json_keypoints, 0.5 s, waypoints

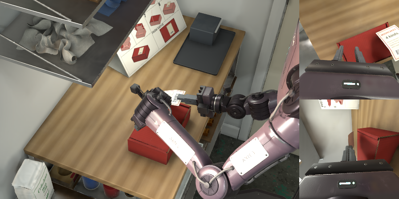R 439 -84 965, 97 -6 -22, -22 1 -98, 0. L 531 66 957, 32 -20 -93, -53 -85 0, 36. Base. Camera 206 915 2135, 22 -62 -76, -94 -33 0
{"right": {"points": [322.0, -76.7, 992.0, 441.0, -83.7, 975.3, 436.6, -83.5, 955.7]}, "left": {"points": [492.8, 90.1, 1068.2, 516.7, 42.2, 957.2, 546.2, 89.9, 957.1]}, "base": [0.0, 0.0, 0.000]}

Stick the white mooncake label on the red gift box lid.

{"right": {"points": [329.7, -16.1, 984.7, 448.2, -23.4, 965.0, 443.3, -23.2, 945.6]}, "left": {"points": [493.1, 90.6, 1068.1, 517.0, 42.8, 957.1, 546.4, 90.5, 957.0]}, "base": [0.0, 0.1, 0.000]}
